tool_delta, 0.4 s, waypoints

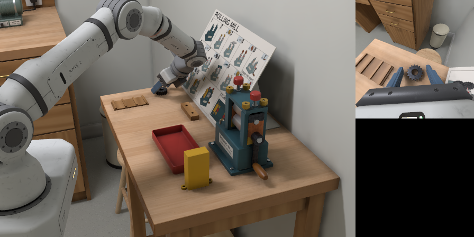R -76 677 1425, -52 72 46, 66 0 75, 60. Base. Camera 1551, -1 49 87, 100 3 0

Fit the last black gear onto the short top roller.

R494500506 B500500500
